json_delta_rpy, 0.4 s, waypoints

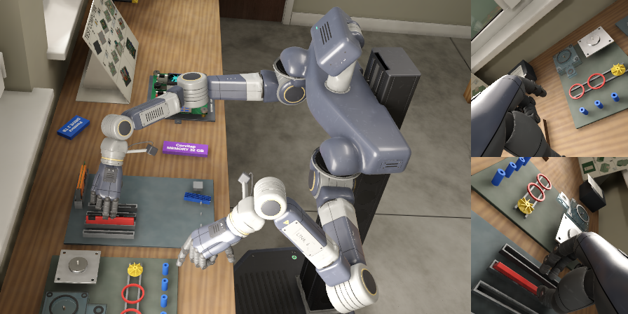R 639 67 77, 13 1 -99, 14 99 3, 15, tips 15 32 124, 24 62 125, 6 62 126, -10 40 66, -21 39 59. L 431 397 251, 1 0 -100, -100 0 -1, 72, tips 15 13 123, 15 -106 123, 6 -43 74, -10 -40 66, -21 -39 59. Base. Camera 629 1199 1293, -21 -72 -66, -98 18 11

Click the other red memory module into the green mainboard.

{"right": {"position": {"x": -0.1, "y": -3.1, "z": -30.7}, "rotation": {"roll": 1.1, "pitch": -0.6, "yaw": 0.3}, "thumb": {"thumb_x": -0.1, "thumb_y": 0.1, "thumb_z": 0.0}, "ring": {"ring_x": -0.1, "ring_y": 0.1, "ring_z": -0.4}, "little": {"little_x": 0.0, "little_y": -0.1, "little_z": -0.8}}, "left": {"position": {"x": 0.0, "y": -1.1, "z": 0.2}, "rotation": {"roll": 0.1, "pitch": 0.0, "yaw": 0.0}, "thumb": {"thumb_x": 0.4, "thumb_y": -0.2, "thumb_z": 0.2}, "index": {"index_x": 0.0, "index_y": -0.5, "index_z": 0.2}, "middle": {"middle_x": 0.0, "middle_y": 0.0, "middle_z": 0.1}, "ring": {"ring_x": 0.0, "ring_y": 0.0, "ring_z": 0.1}, "little": {"little_x": 0.5, "little_y": -0.1, "little_z": -0.8}}}
